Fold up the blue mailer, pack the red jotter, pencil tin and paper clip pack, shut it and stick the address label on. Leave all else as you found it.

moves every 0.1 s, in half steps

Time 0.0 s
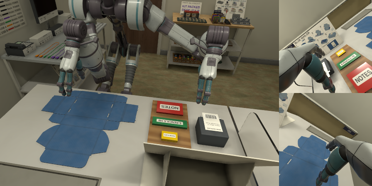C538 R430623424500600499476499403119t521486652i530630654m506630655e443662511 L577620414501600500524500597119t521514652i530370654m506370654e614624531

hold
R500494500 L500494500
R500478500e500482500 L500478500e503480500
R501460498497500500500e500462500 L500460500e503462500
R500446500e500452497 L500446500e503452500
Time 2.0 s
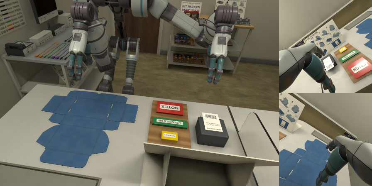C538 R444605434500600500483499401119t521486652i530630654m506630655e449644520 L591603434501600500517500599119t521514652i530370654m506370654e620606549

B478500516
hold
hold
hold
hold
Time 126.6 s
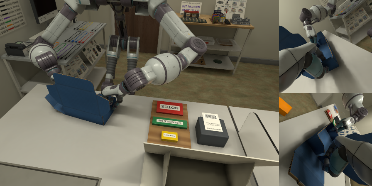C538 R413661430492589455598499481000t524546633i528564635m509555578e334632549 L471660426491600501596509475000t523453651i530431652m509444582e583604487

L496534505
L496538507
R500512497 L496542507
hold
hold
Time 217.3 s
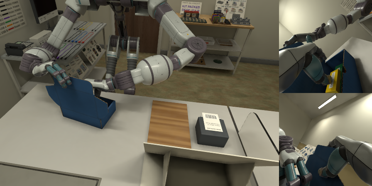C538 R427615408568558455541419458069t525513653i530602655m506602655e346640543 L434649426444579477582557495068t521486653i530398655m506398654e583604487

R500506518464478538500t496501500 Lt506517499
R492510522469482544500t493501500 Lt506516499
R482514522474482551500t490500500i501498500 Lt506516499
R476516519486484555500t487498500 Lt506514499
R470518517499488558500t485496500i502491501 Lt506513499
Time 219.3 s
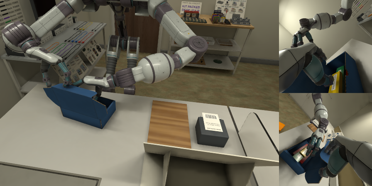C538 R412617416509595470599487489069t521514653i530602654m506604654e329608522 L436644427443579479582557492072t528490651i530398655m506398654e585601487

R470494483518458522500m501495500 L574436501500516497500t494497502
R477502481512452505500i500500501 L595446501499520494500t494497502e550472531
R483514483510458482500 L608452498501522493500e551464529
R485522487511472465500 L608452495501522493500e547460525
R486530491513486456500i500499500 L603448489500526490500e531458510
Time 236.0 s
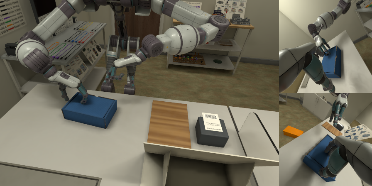C538 R424649428502600499600498493068t521513653i530603655m506601654e337613518 L481630439479595478595525517085t521514652i521372653m509446593e615578508

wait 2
Rm501507502
hold
R499500502503500503500 L513502497502496501500t500493501i500503501
R496470502503500497500 L542502493499488504500t500489501i500506501
R483446499502504494500 L569502492495482509500t500487501i500509501
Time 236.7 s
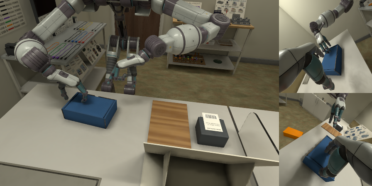C538 R423645428504600500600496493071t521513653i530603655m507608656e336613518 L486630438479595476594527523073t521505653i522377655m509446593e617577512

R454444496503512503500m500497499 L583502493494478511500t500489500i500510500
R430462497503518513500m499495498e461460509 L590504494493476512500t500489500i500510500
R417476494503520518500m499495498 L592504492491474511500t500489500i500510500
R415486493505520519500 L591506490492474509500t500489500i500511500
R424490492504520517500 L591506490494476511500t500489500i500511500
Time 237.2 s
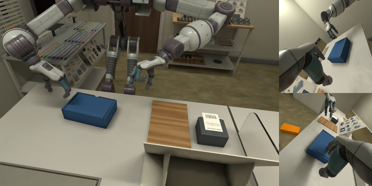C538 R403637427492600503597509476069t521513653i530603655m506603654e327604521 L510631435476591465583538541048t521488653i522394655m509446593e629565532

R443492494504516514500 L586506490494478511500t500489500i500511500
R471494497501508508500 L562504494495484509500t500490500i500511500
R490500500 L539502496496488505500t500491500i500511500
L532504495497490503500t500491500i501511500
R498502499 L532502495497492503500t500491500i501511500
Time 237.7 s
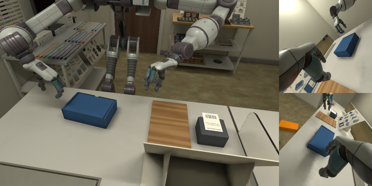C538 R397636426487599504595514471069t521513653i530603655m506603654e324601523 L524631433475588459574545550025t521474653i522411655m509446593e632557542

L532502495497492503500t500491500i501505500
L531502497497492503500t500498500i500505500
R500500500 L525502498499492502500t500497500
L520500498499492502500t500498499i500505499
L520502498497492503500t501487497i502513497m500500497
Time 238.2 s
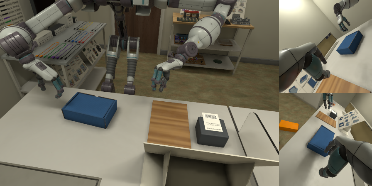C538 R397636426487599504595514471069t521513653i530603655m506603654e324601523 L531631432476587457570547554014t521467653i523419654m509446593e633553545

Re497496497 L520502498t500499500i500499500m499500500e503496513
L518502500496494502500t501495499i501504499m500500499e501494511
Re500486503 L523506498497492500500t500505502i499493502m500500502e501496511
L526526503500492503500m500500501
L529508496497492503500
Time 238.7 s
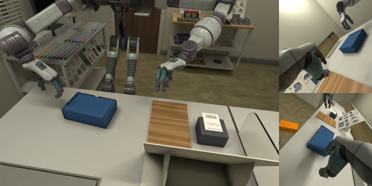C538 R397635426487599504595514471069t521513653i530603655m506603654e324600523 L535631431477585453567549556013t522465653i523419655m509446593e634552548

L534512500499490504500
L545506498498488506500e503502531
L552504496496486507500
L558506496495484509500
L570504493492480509500e506502536
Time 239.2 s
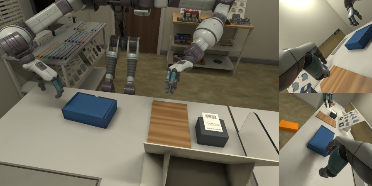C538 R397636426487599504595514471069t521513653i530603655m506603654e324600523 L547632430477582448556555562014t522466654i523418655m509446593e635553555

R500500500 L582504492492478509500
L589506493494476511500
L591502490494474511500
L591504490494474511500
L591504490491474511500
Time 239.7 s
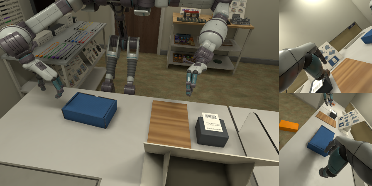C538 R397636426487599504595514471069t521513653i530603655m506603654e324600523 L571632427482577439535563569014t522466654i523418655m509446593e636552565

L591504490491474511500
L591506490494474511500e502504520
L587512489491474511500e502508510
L584518489485474511500
L566542489477480509500
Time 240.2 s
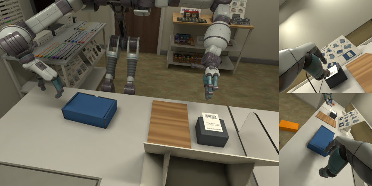C538 R397636426487599504595514471069t521513653i530603655m506603654e324600523 L595635424489568428512573567014t522466654i523418655m509446593e636553568

L537570489469488506500
L513576487468494505500
L500568490473498504500
L495544496483500502500
L494520501
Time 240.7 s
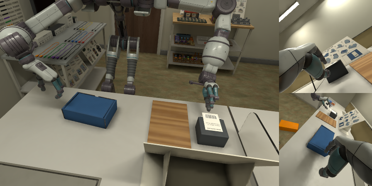C538 R397636426487599504595514471069t521513653i530603655m506603654e324600523 L598650421488550414506586550014t522466654i523418655m509446593e633558545

L497506500496498499500
hold
hold
hold
hold
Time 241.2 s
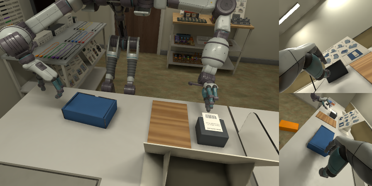C538 R397636426487599504595514471069t521514653i530603655m506603654e324600523 L598650421489549414506587549014t522466654i523418655m509446593e633558543

hold
L497500482
L494502464500502500500
L493504455
L494504457e492512478
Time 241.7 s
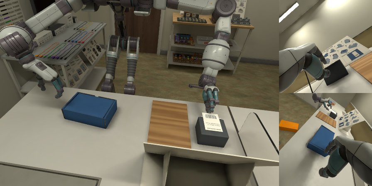C538 R397636426487599504595514471069t521513653i530603655m506603654e324600523 L597651414488549414507587549014t522466654i523418655m509446593e631560538

L495500462
L494502469503502500500
L497498479500502500500
hold
L500502500
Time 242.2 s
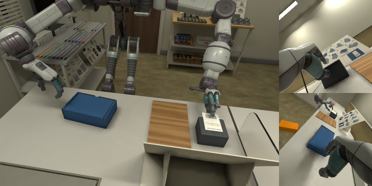C538 R397636426487599504595514471069t521514653i530603655m506603654e324601523 L596651408488550414507587549014t522466654i523418655m509446593e630562534

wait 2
Lt499495500i500504500
Lt500493500i501506500
Li501506500
Lt500494500i501506500
Lt500495500i501506500
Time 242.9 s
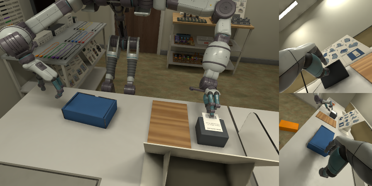C538 R397636426487599504595514471069t521514653i530603655m506603654e324601523 L596651408488550414507587549004t522459654i524424655m508446593e630562534

Lt499495500i500506500
Lt500495500i501506500
Lt500494500i501506500
Lt500494500i500501500
Lt500497499i500504499
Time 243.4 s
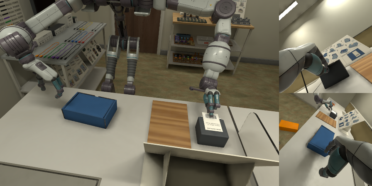C538 R397636426487599504595514471069t521514653i530603655m506603654e324601523 L596651408488549414507587549000t521453654i525430656m508446593e630562534

Lt501495498i501508497m500500497
Lt501493497i502513496m500501496
Li502512496
Lm500500496
Lm500500496
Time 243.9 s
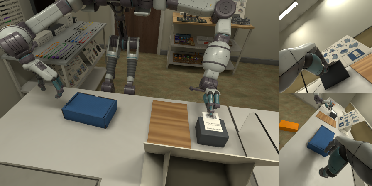C538 R397636426487599504595514471069t521513653i530603655m506603654e324601523 L596650408488549414507587549000t521450653i525431655m508447589e630562534

Lm500500496
Lm500500496
Lm500500496
hold
L498494499m500500496
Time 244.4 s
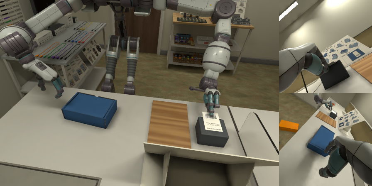C538 R397636426487599504595514471069t521513653i530603655m506603654e324601523 L596650408488549414507587549000t521450653i525431655m509446582e630562534

L498476493
L498458490m500499498
L498448490t501493498i502510497m500498499
L499440489503500500500m500498499
L501438493i501508497
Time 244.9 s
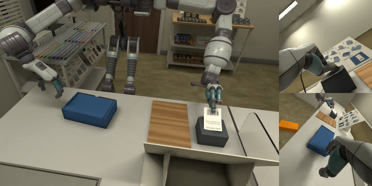C538 R397636426487599504595514471069t521513653i530603655m506603654e324601523 L595640406488550415507586550000t522450653i526435655m509444579e632558541

L488434495503500500500
R500500500 L468432497504500501500
L441448503504502501500
L410474512
L389494515502502501500
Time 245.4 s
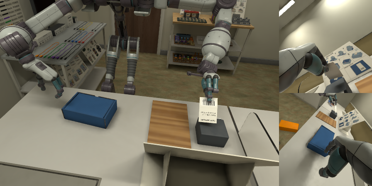C538 R397636426487599504595514471069t521513653i530603655m506603654e324601523 L583626406488553416507585553000t521450653i525435655m509444579e634555548

L382502514
L382502514
L381502516500502503500
L381502519e483514442
L382500517502502501500e478512435
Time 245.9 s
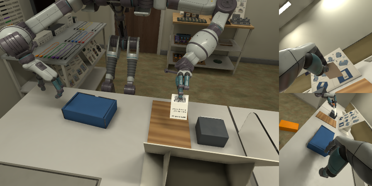C538 R397636426487599504595514471069t521514653i530603655m506603654e324601523 L552626411486554417506584554000t521450653i525435655m509444579e631559536

L381498516502502501500e475514430
L380504517503502503500e469522425
L381502516e462526420
L381500516e456526415
L380500517502502501500e449526411
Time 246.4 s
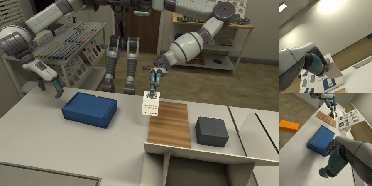C538 R397636426487599504595514471069t521514653i530603655m506603654e324600523 L520626416485555418506584555000t521450653i525435655m509444579e622564515

L381500516e443530412
L381500516502502501500e433534411
L381502516e427536412
L380500517502500501500e419538413
L380500517502500501500e415540417
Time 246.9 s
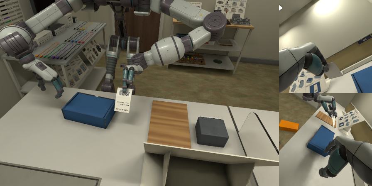C538 R397636426487599504595514471069t521514653i530603655m506603654e324600523 L488626420483556419505583556000t521450653i525435655m509444579e603573491

L381500519502502501500e406540423
L382500517e400538426
L382498517500500503500e395538432
L384500518e395538439
L394500516502500501500e400534451
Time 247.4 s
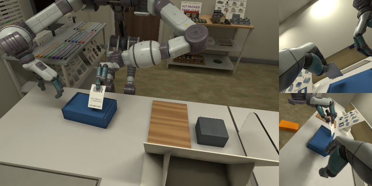C538 R397636426487599504595514471069t521514653i530603655m506603654e324600523 L456627425482557420504582557000t521450653i525435655m509444579e576584473

L405500515502502501500e410530462
L431498511e435520475
L466500506e466510488
L492498501
L500502500
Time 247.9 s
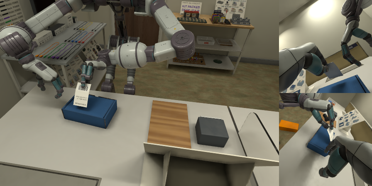C538 R397636426487599504595514471069t521513653i530603655m506603654e324601523 L441627427481557420504582557000t521450653i525435655m509444579e562588467

hold
hold
hold
L505518504502496510500
R506500499 L508538509503492515500
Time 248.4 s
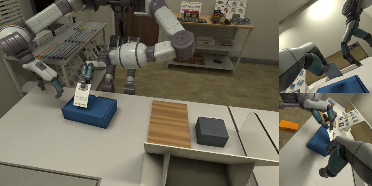C538 R397636426487599504595514471069t521513653i530603655m506603654e324600523 L441628428480557420501581558000t521450653i525435655m509444579e562590467

R530504491 L508548512501494511500e490538512
R558508483502498501500 L504544514e491526508
R576512480 L506542518500498500500e494524508
R583512478500496500500 L508544522e497526510
R583512478 L505540519t502492497e497522510
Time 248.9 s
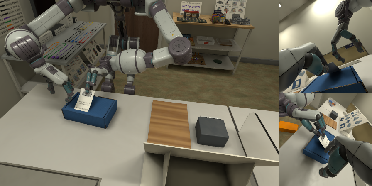C538 R412638422486599505595514473069t521513653i530603655m506603654e333603514 L443640432480557420495581559000t521450653i525435655m509444579e560598470

R578512481498498499500 L503536513e496518507
R561518486 L501524506
R539524491500498500500
R519516495 L500502500
R507506498
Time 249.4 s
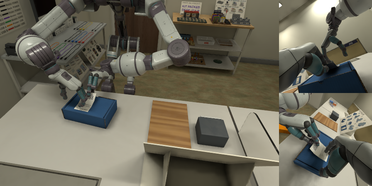C538 R426643418486599505596514474069t521513653i530603655m506603654e342606507 L443645434480557420495581559000t521450653i525435655m509444579e560601471

hold
hold
hold
R500518500 L500500500
R500534500
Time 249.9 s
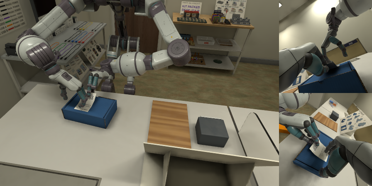C538 R426644418487599505596514474069t521513653i530603655m506603654e342607508 L443645434480557420495581559000t521450653i525435654m509444579e560601471

R501540498
R500530497
R497530497499498502500m500501501
R496528499
hold
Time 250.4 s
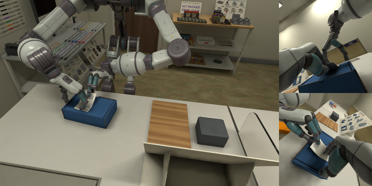C538 R427647418490599503596511475066t521514653i530600654m506600653e343609509 L444645434480557420495581558000t521450653i525435655m509444579e560601471

Ri499504500m500504501
Rm500504502 Lt502494498i501506498
Rm500505502 Lt500498499i500502499
Ri499505501 Lt500501500i500499500
R496526499504502508500m500505502
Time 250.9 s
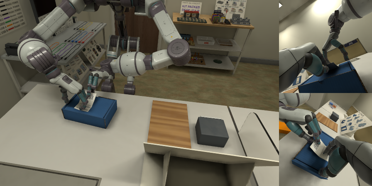C538 R427647418490599502596510475066t521514653i530600654m506600653e343609509 L443645434480557420495581558000t521451653i525434655m509444579e560601471

Ri499506501m500506503 Lt500501500i500499500
Lt500501500i500499500
Rm500506503 Lt500503500i499497500
Ri499506500 Lt501507500i499492500m500501503
Ri499507500m500507502 Lt501509500i499492500m500501504
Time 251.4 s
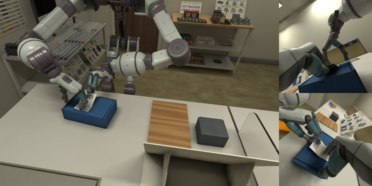C538 R427647418490599502596510475067t521514653i530601655m506601654e343609509 L443645434480557420495581558000t521456653i524430654m509444579e560601471

Lt501508500m500501509
Lt501506500i499497501m500500505
Rm499508502 Lt502504500m500500503
Ri499507500 L499502502t502502500i500499500m500500503
L504502514t502500500
